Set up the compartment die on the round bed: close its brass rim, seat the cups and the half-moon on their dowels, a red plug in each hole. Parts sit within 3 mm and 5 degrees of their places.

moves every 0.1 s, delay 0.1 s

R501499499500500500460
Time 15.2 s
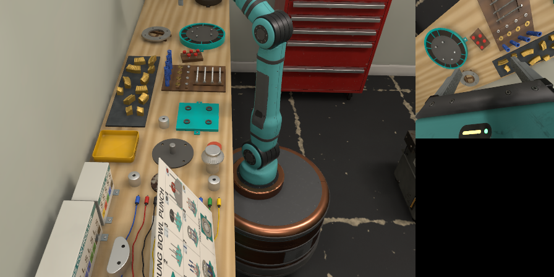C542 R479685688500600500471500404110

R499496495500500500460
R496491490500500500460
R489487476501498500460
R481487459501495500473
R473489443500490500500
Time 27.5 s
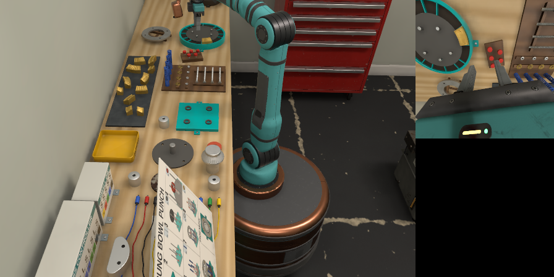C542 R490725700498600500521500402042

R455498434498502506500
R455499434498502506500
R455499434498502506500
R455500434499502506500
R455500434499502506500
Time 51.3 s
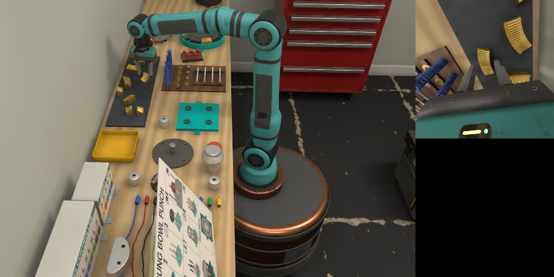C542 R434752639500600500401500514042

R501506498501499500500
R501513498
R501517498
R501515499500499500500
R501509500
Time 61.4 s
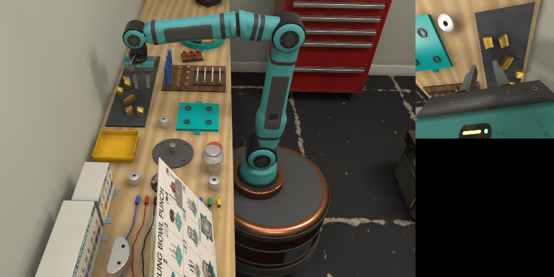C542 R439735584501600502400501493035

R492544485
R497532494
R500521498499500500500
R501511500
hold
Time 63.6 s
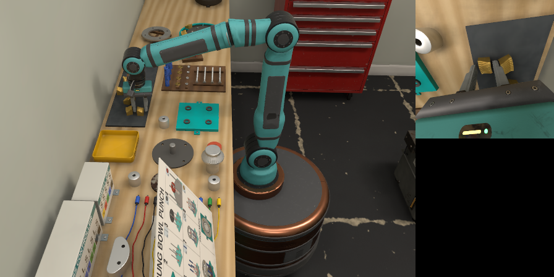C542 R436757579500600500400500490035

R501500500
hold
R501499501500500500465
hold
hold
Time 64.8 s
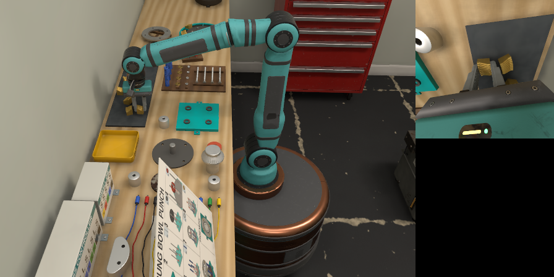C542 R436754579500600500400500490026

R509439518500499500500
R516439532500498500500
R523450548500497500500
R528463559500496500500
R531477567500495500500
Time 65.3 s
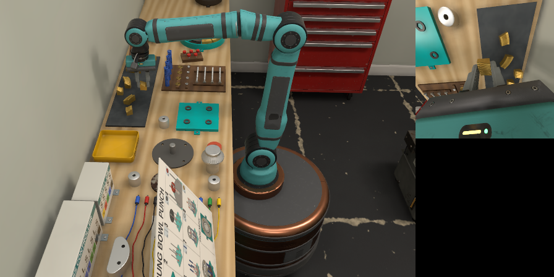C542 R441731591500600500401500488026

R533487570500494500500
R534494571501493500500
R534498571501493500500
R534499572501493499500
R534500572501493499500
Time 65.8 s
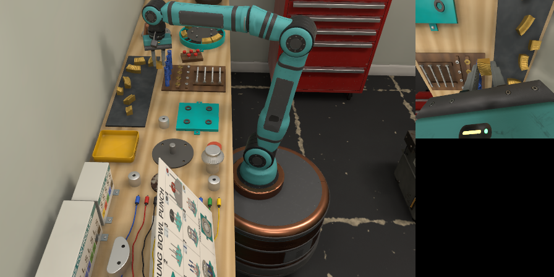C542 R455726622499600499402499478026

R534500572501492500500
R534500572501492500500
R534499572501492500500
R534499572502493499500
R534500572502493499500
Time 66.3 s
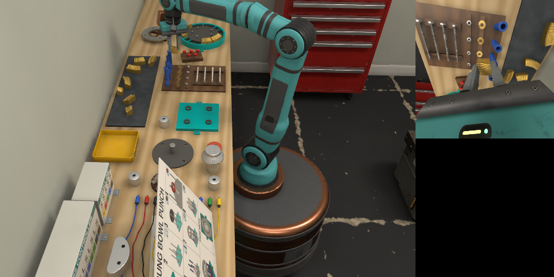C542 R469726653499600499406499467026

R534500572501493499500
R534500572501492500500
R534500572501492500500
R535500571501492500500
R534500572501492499500
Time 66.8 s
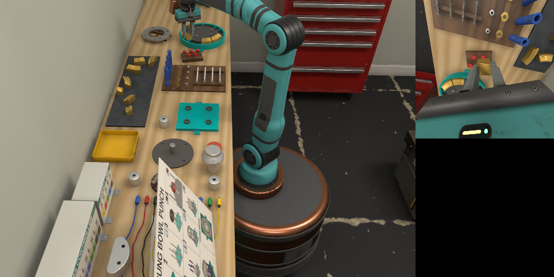C542 R483726685499600500410499456026

R534500572501493499500
R534500572501493499500
R534500571500493500500
R534500571500492500500
R533501571501492500500
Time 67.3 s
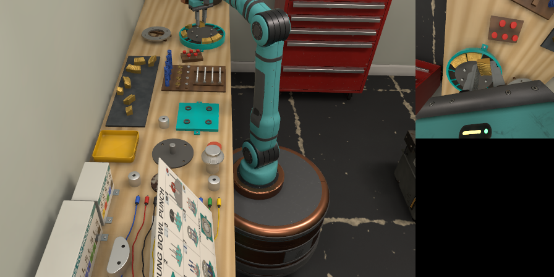C542 R497726716499600500415499447026

R534502571501493499500
R533507570501494499500
R533514569500495499500
R529526563
R525535554501497500500
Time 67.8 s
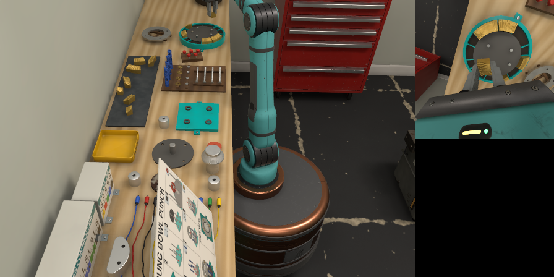C542 R511729748500600500421499439026

R518539537
R511536522501499500500
R505528509
R502519503
R501509500
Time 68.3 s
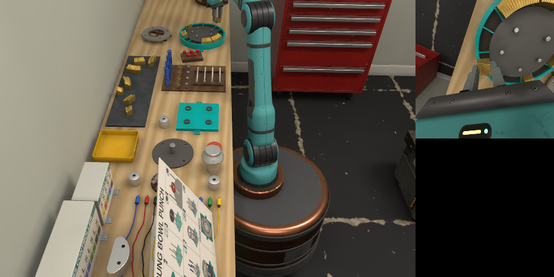C542 R517745761500600500422500437026

R501503499
hold
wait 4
R500498498
hold
hold
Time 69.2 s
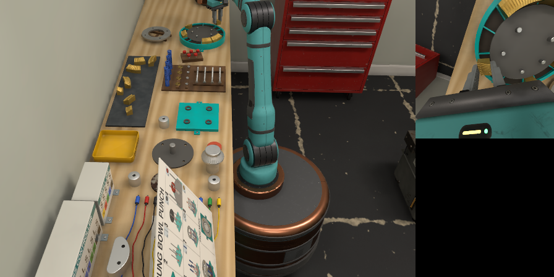C542 R517747761500600500422500437026

hold
R500504498
R499509498
R499513499
R500514499
R501513499
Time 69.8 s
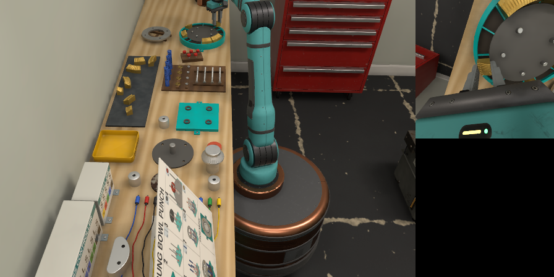C542 R517750761500600500422500437026

R501511499
R501507499
hold
hold
R500499499500500500513
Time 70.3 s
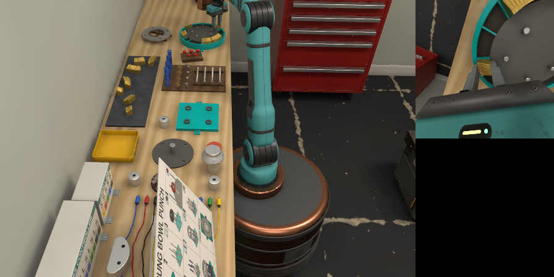C542 R517755761500600500422500437026

hold
hold
R501499498
hold
hold
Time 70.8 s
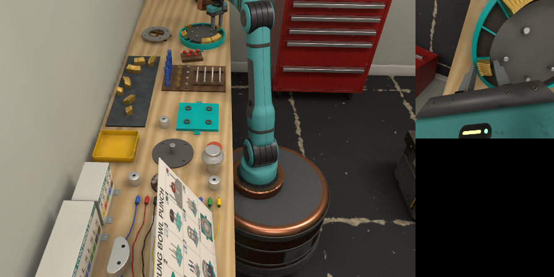C542 R517755761500600500422500437039

hold
R501491499
R500481499
R499464497
R496451493
R488442483500502500500
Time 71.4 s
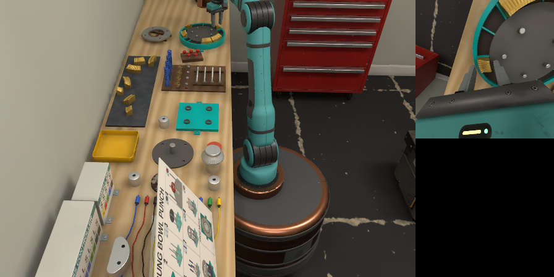C542 R517750760500600500422500437039

R478441471500503500512
R468450457500505500500
R460463448499506501500
R456477442498507503500
R453487441497508504500
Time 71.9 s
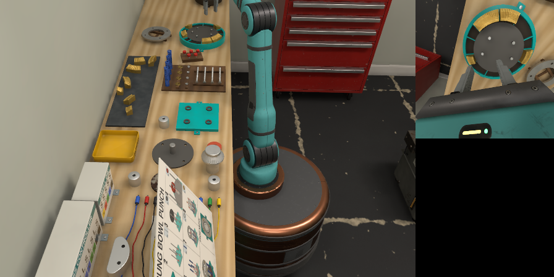C542 R506727747500600500419500442051

R452493439497508505500
R452497438497509506500
R452498438497509507500
R452499438497509507500
R451499438497509507500
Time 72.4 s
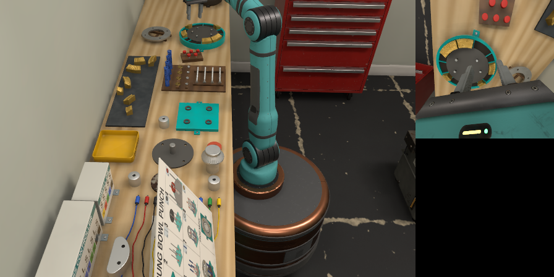C542 R485724721493600497412492452051

R450500438496509506500
R451499438497509507500
R451499439497508507500
R451498438498508507500
R451499439498509506500
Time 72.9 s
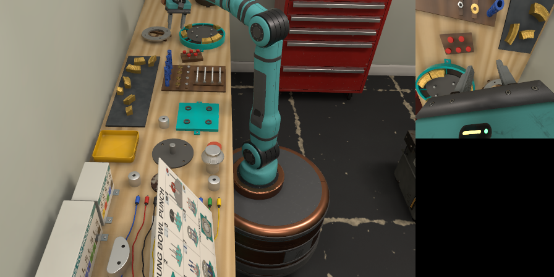C542 R464724694483598494408482465051

R451499439498509504500
R451500439499509503500
R451500439499509502500
R452500439500509501500
R453502439499508501500
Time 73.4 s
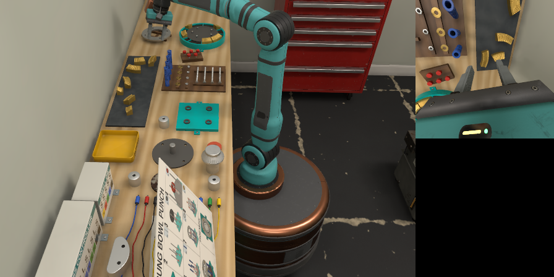C542 R443724667477597495405477478051

R453507440500508501500
R454516442499507501500
R456526445500506501500
R463539454499505501500
R471548464
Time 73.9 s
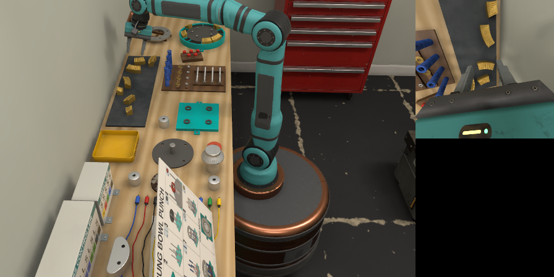C542 R422729642476597498403476489051

R483547477500502501500
R491541487
R497529494
R499519498
R500509499
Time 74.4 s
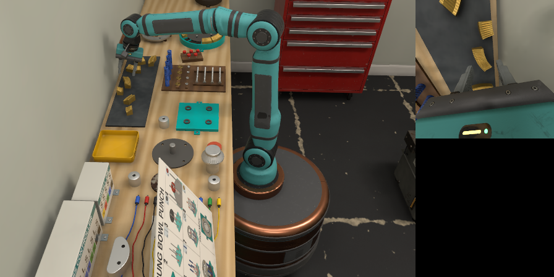C542 R414747631476597499403476492051

hold
hold
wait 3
R501499501
hold
hold
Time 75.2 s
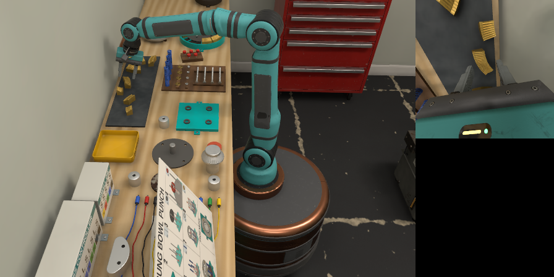C542 R414750631475597499403475492051

hold
R501503500499500499500
R502508501
R502514501
R502517500
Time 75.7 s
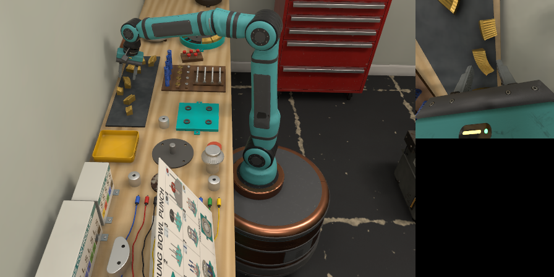C542 R414752632476597498403476492051

R501515500
R501511500
hold
hold
hold
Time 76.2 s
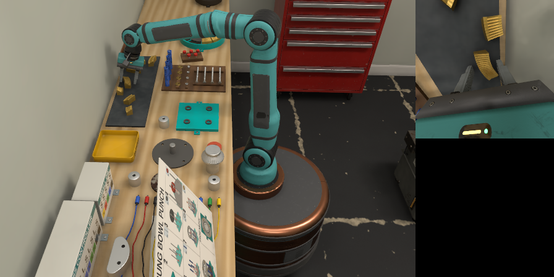C542 R415758632476597498403476492051

R500499499500501500460
R500499499500501500460
R501499499500500500460
R501499500500500501470
hold
hold
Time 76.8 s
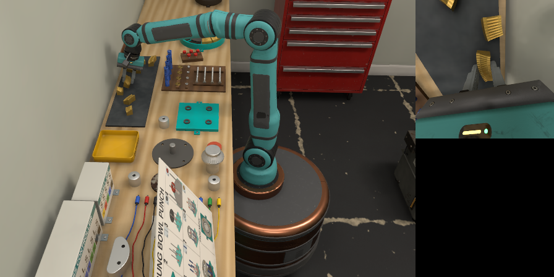C542 R415757632476597498403476493026

R501500500500500500500
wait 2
R501493500
R501483500
R501465500
R503449502500502500500
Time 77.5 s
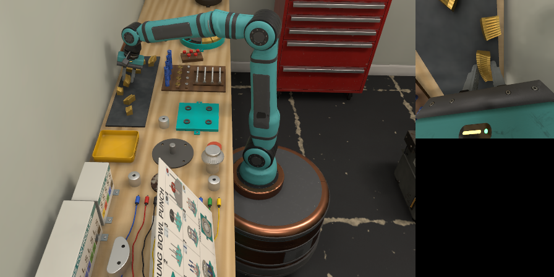C542 R414755632476597498403476493026

R508437509500508500500
R515433517500514500500
R525439530500522500500
R534448540500529498500
R542462549499534496500
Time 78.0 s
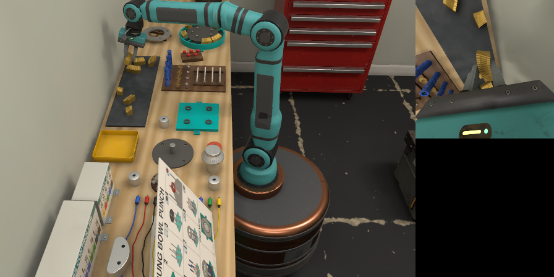C542 R420729639477597502404476512026

R546475554498537494500
R550486558497538492500
R551493558496538492500
R552497558495538492500
R551499557494538493500
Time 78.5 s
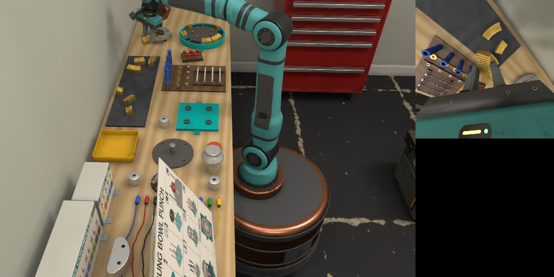C542 R440720663489599508423487562026

R551499557493538493500
R550500557493538494500
R550500557494539496500
R550500557497539498500
R549502557499538499500
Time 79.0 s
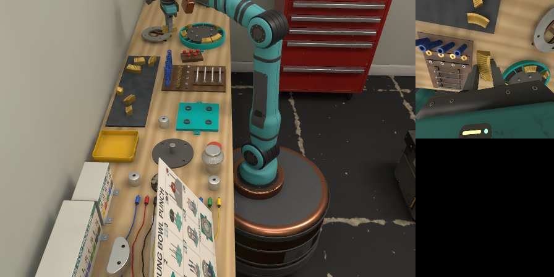C542 R462720689499600500470499595026

R549507557500538499500
R547516556500536499500
R544525552500533499500
R537537544500526499500
R529545534500518500500
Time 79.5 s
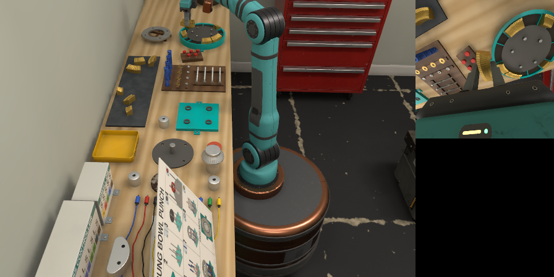C542 R482727714500600499524501597026

R519545521500511500500
R511539511
R505528504
R502517501
R501507500501500500500
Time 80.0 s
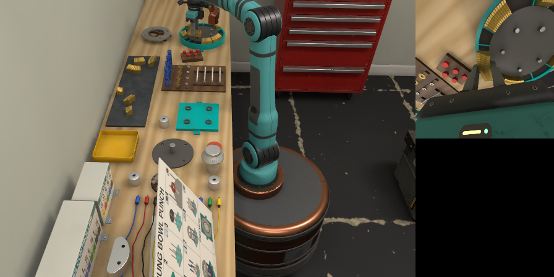C542 R488744722500600499536501593026

hold
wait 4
R500498498
hold
hold
R501497498
